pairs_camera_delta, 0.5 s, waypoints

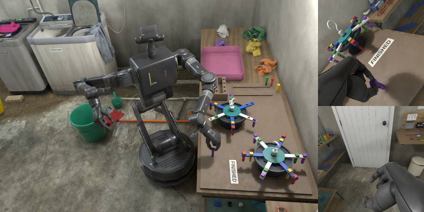R -289 108 1568, 71 63 32, -27 66 -70, 23, tips 14 20 124, 15 74 125, 7 43 74, -10 41 66, -21 40 60. L 322 253 1570, 12 74 66, -88 -23 41, 6, tips 15 -32 124, 15 -61 126, 7 -44 73, -10 -40 64, -21 -39 58. Base. Camera 1352, -12 -74 -66

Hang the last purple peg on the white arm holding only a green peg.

R: position x=+0 y=+0 z=+0 grip=+1 thumb thumb_x=+0 thumb_y=+0 thumb_z=+0 index index_x=+0 index_y=+0 index_z=+0 middle middle_x=+0 middle_y=+0 middle_z=+0 ring ring_x=+0 ring_y=+0 ring_z=+0 little little_x=+0 little_y=+0 little_z=+0 | L: position x=-2 y=-49 z=+0 rotation rx=+0.8 ry=+4.6 rz=+3.9 grip=-6 thumb thumb_x=+1 thumb_y=-12 thumb_z=-4 index index_x=+2 index_y=+12 index_z=-3 middle middle_x=+0 middle_y=+0 middle_z=-6 ring ring_x=+0 ring_y=+0 ring_z=-6 little little_x=+0 little_y=+0 little_z=-4 | base forward=+0 left=+0 turn_left=+0.0
